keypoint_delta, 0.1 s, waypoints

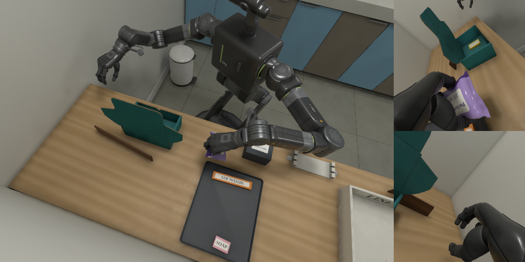R -367 756 681, -26 90 -33, -56 -43 -71, 38, tips 15 20 124, 24 73 125, 6 74 125, -10 40 66, -22 39 60. L 132 766 348, -3 100 0, 99 3 -14, 42, tips 15 -15 124, 23 -72 125, 6 -72 126, -10 -40 65, -21 -39 58. Base. Camera 1772, 6 87 48, 100 -7 0

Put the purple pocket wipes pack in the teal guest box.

R499500501505502502499498496t500500500i500501500m500500500r500500500l500500500 L476497562495500504506500498t500496500i500501499m500501500r500500499l501500499 B500500500
